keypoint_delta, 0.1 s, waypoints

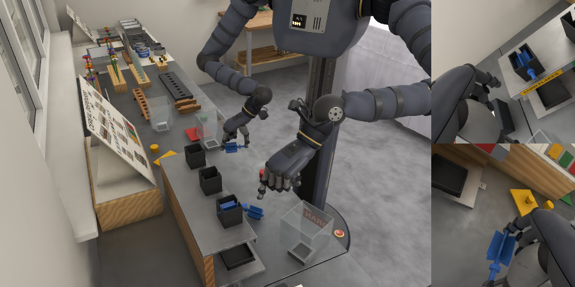R 38 721 1045, 0 100 -2, -99 -1 -11, 51, tips 15 3 125, 16 95 127, 6 44 64, -10 41 58, -21 41 52. L 131 556 616, -1 100 -1, 91 2 42, 65, tips 15 7 124, 15 -102 125, 6 -43 74, -10 -40 66, -21 -39 60. Base. Camera 819, -3 56 83, 100 5 0

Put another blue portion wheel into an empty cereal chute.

R461426458486499500516499496t501514500i500487502m500500499r500501499l500500500 L500500500503501501495501497t500500500i500500500m500500500r500500499l500500500 B500500500
